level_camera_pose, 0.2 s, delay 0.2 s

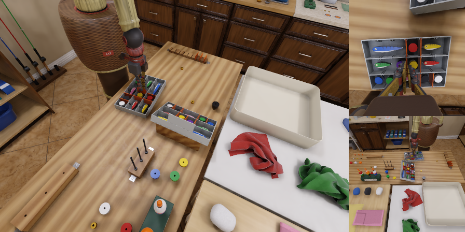R -151 641 654, 0 100 0, -35 0 -94, 2. Base. Camera 707, 4 81 59, 100 -5 0
R462660414500600500465500406002 B500500500

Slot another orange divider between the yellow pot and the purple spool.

R462662414500600500465500406000
